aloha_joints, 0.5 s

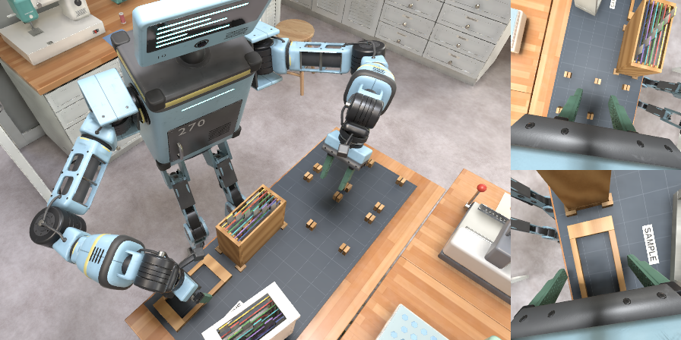R joints 80 51 -56 94 -89 94 -67, 496 -273 62, -9 33 -94, 97 26 -1, 110. L joints 120 44 -86 97 -73 81 -22, 519 163 222, 10 -34 -93, -97 -24 -1, 48. Torso joints 463. Base. Camera 897 -333 1004, -52 34 -78, 55 83 0
[2.102, 0.765, -1.496, 1.690, -1.282, 1.417, -0.381, 0.43, 1.400, 0.887, -0.971, 1.633, -1.548, 1.648, -1.165, 1.00, 0.463, 0.000, 0.000, 0.000]

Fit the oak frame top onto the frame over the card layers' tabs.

[2.100, 0.767, -1.495, 1.685, -1.281, 1.419, -0.387, 0.46, 1.374, 0.884, -0.979, 1.630, -1.566, 1.619, -1.175, 1.00, 0.463, 0.000, 0.000, 0.000]
